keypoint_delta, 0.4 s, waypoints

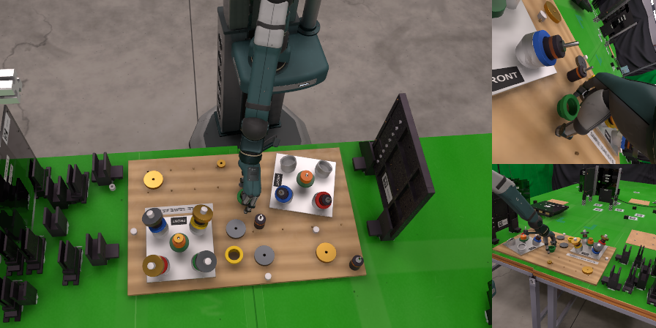R 73 1416 659, -24 97 -4, 16 0 -99, 49, tips 15 3 125, 15 91 126, 6 44 74. Base. Camera 1448, 5 88 48, 100 -6 0

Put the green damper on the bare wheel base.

R492464494520504509509502498t500499500i500501500m500500500
